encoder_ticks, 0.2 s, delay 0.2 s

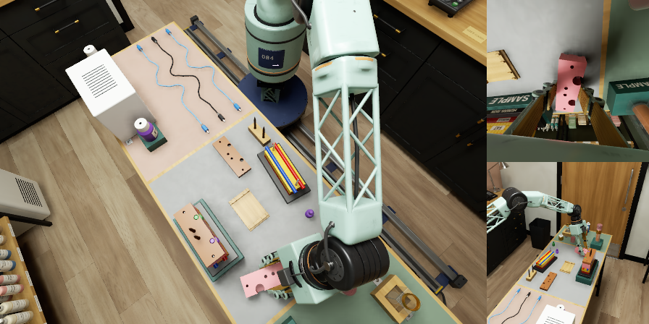R joints -14 58 58 -25 59 86, 1083 134 43, 19 -33 -92, 86 51 0, 53. Torso joints 46. Base. Camera 1054 95 815, -36 -12 -93, -19 98 -6
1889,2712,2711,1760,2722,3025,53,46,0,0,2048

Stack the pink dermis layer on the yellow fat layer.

1894,2603,2888,1752,2599,2897,44,46,0,0,2048
